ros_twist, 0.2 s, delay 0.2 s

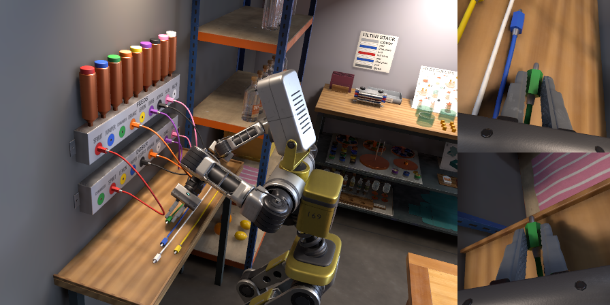R 484 -455 46, 35 -73 -59, -89 -7 -45, 17. L 447 101 43, 24 78 -58, 90 5 44, 17. Base. Camera -162 1294 1038, 29 -84 -46, -92 -37 10

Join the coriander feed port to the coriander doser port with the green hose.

right_twist: {linear: {x: -0.109, y: 0.040, z: 0.155}, angular: {x: 0.44, y: -0.27, z: 0.28}}
right_gripper: {position: 0.000}
left_twist: {linear: {x: -0.124, y: 0.006, z: 0.022}, angular: {x: 0.02, y: -0.23, z: -0.29}}
left_gripper: {position: 0.000}
cmd_vel: {linear: {x: 0.000, y: 0.000}, angular: {z: 0.00}}
